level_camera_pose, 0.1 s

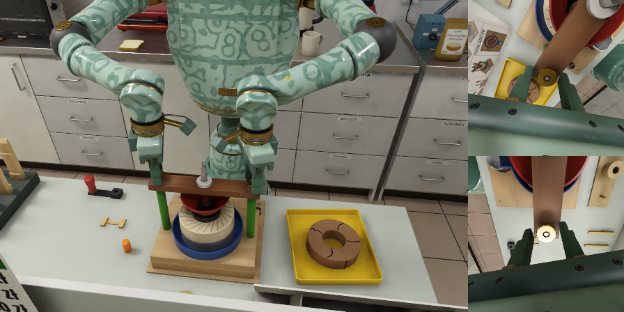R -177 543 629, 0 100 0, 13 0 -99, 41. L 42 544 601, -1 100 -1, -25 0 97, 40. Base. Camera 790, 0 62 79, 100 0 0
R456636407500600500513500401041 L510636400499600499475500597040 B500500500

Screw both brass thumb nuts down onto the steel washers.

R456636407500600500514500401041 L510636400499600500474500597040
